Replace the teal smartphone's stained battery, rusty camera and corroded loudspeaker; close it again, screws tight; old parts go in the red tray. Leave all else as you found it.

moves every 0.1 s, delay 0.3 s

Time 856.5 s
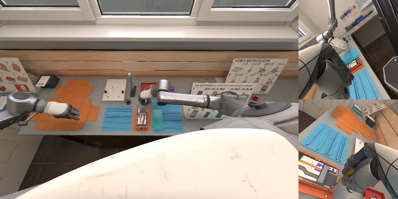C560 R493680343499600500400499498004t517542633i525561635m507562634r489536573e599610317 L398650303530595500405530500000t523452587i519450634m506453580r489456571e349568233 E482560

R500496498498444500500
R499496498498444500500
R500497498498444499500
R500498498499444499500
R500498499499444499500
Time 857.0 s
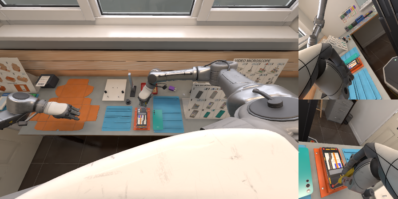C560 R494680343499600499447499415004t517542633i525561635m507562634r489536573e579594339 L398650302530595500405530500000t523452587i519450634m506453580r489456571e349568233 E482560

R500498499500445499500e445492509
R501498499500445499500
R501498499501444499500
R501499499501444499500
R501499499501446499500e470492502
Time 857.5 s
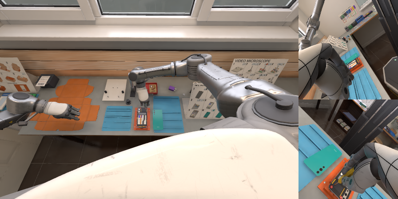C560 R494680343500600498542498409004t517542633i525561635m507562634r489536573e554591344 L398650302530595500405530500000t523452587i519450634m506453580r489456571e350568233 E482560

R501499498501450499500
R501498499501462499500
R501498499501475499500e486489503
R501499499500488499500
R501499499500496500500
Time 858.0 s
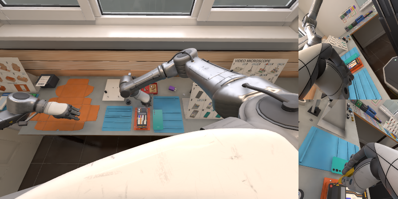C560 R494679343502600500597498475004t517542633i525561635m507562634r489536573e543587345 L399650302530595500405530500000t523452587i519450634m506453580r489456571e350568233 E482560

hold
hold
hold
hold
R500499501500500498500
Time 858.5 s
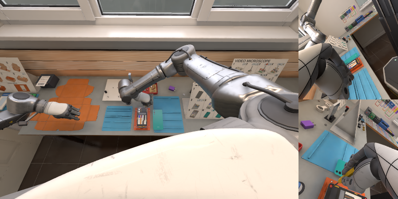C560 R494679343502600500599498486004t517542633i525561635m507562634r489536573e541585346 L399650302530595500405530500000t523452587i519450634m506453580r489456571e350568233 E482560

R498499503500500496500
R499501502
R500502501
R501503499
R502503499
hold
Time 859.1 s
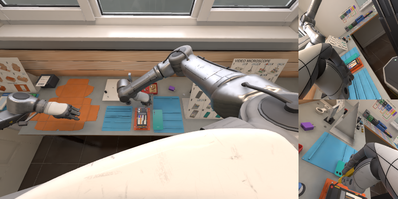C560 R494680344506600500599494486004t517542633i525561635m507562634r489536573e538586345 L399650302530595500405530500000t523452587i519450634m506453580r489456571e350568233 E482560

hold
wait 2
R501500500
R501501500
R501502499
R501502499
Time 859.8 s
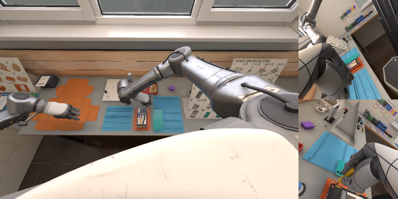C560 R494681344506600500599494486004t517542633i525561635m507562634r489536573e538586345 L399650302530595500405530500000t523452587i519450634m506453580r489456571e350568233 E482560

hold
R501501499500506500500
R501500499500517500500
R502500500500531500500
R502501500500545500500
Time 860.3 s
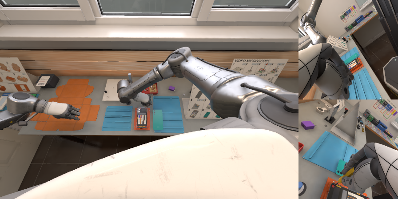C560 R494682344506600500599494486004t517542633i525561635m507562634r489536573e537587345 L399650303530595500405530500000t523452587i519450634m506453580r489456571e350568233 E482560

R502501500500553501500
R502501500499557501500
R503501500499557501500
R503501500500557500500
R503500499500557501500
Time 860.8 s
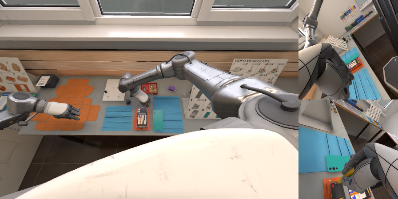C560 R494682344505600498573495432004t517542633i525561635m507562634r489536573e543591344 L399650303530595500405530500000t523452587i519450634m506453580r489456571e350568233 E482560

R502501499500557501500
R503501500501557501500
R503501499501558501500
R503501499501556501500
R503501499501551501500
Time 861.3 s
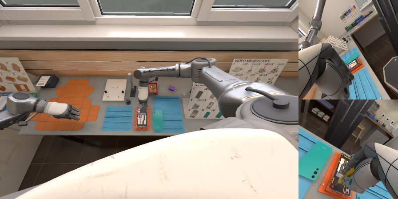C560 R493682344501600495480495402004t517542633i525561635m507562634r489536573e567596341 L398650302530595500405530500000t523452587i519450634m506453580r489456571e349568233 E482560

R502501499501546501500
R501502498501541501500
R501502498501539501500
R501501497501541501500
R501501497501545500500
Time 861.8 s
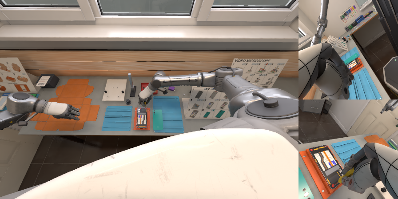C560 R493682344498600498406498466004t517542633i525561635m507563634r489536573e595602327 L398650303530595500405530500000t523452587i519450634m506453580r489456571e349568233 E482560

R501502498501551500500
R501501499501555499500
R501502499501557499500
R501502499501552498500
R501502498501541498500
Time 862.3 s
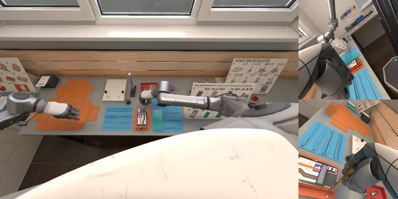C560 R493682344497600499410498544004t517542633i525561635m507563634r489536573e595628294 L398650303530595500405530500000t523452587i519450634m506453580r489456571e349568233 E482560

R501502498502527499500
R502502499501513499500
hold
hold
hold
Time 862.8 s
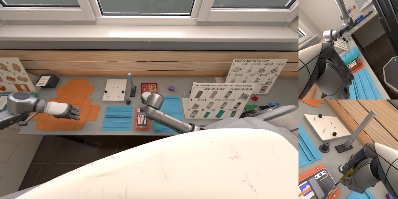C560 R493682344498600501461498592004t517542633i525561635m507563634r489536573e577642271 L398650303530595500405530500000t523452587i519450634m506453580r489456571e350568234 E482560

R501498499
R501497499500498500500
R501495499500492500500
R501493499500483500500
R502494499500469500500
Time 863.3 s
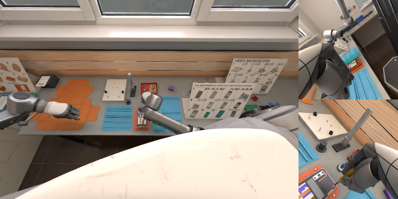C560 R494681344499600501462499593004t517542633i525561635m507563634r489536573e577642271 L398650303530595500405530500000t523452587i519450634m506453580r489456571e349568234 E482560

R502496500500456501500
R502498500500448501500
R501498500499445501500
R502498499498445501500
R503498500498445502500
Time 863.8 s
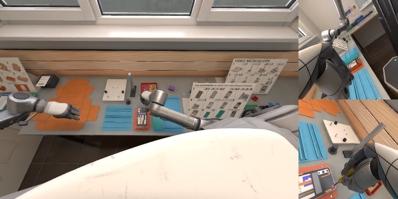C560 R493680344499600501421499562004t517542633i525561635m507563634r489536573e594630292 L398650303530595500405530500000t523452587i519450634m506453580r489456571e349568234 E482560

R503498501498446501500
R503497502498446501500e468449561
R501496500498445501500
R500496498498444501500
R499496498498444500500
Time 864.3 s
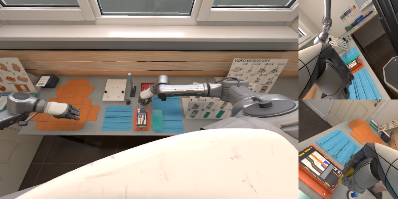C560 R493680343499600500403499478004t517542633i525561635m507562634r489536573e597603325 L398650303530595500405530500000t523452587i519450634m506453580r489456571e349568233 E482560

R500497499498444499500
R500498499499444499500
R500498499500444499500
R500498498500445498500e444491509
R500498498500445498500
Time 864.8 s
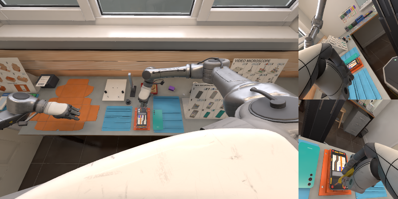C560 R494680343499600498465498406004t517542633i525561635m507562634r489536573e574594340 L398650302530595500405530500000t523452587i519450634m506453580r489456571e349568233 E482560

R501498499501444499500
R501499499501444499500
R501499499501447499500e470491502
R501499499501451499500
R501498499501462499500
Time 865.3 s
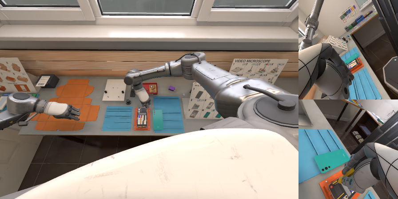C560 R495680343501600499568498426004t517542633i525561635m507562634r489536573e548590344 L399650302530595500405530500000t523452587i519450634m506453580r489456571e350568233 E482560

R501498499500475499500e487490503
R501499499500487499500
hold
hold
R500499501501500499500
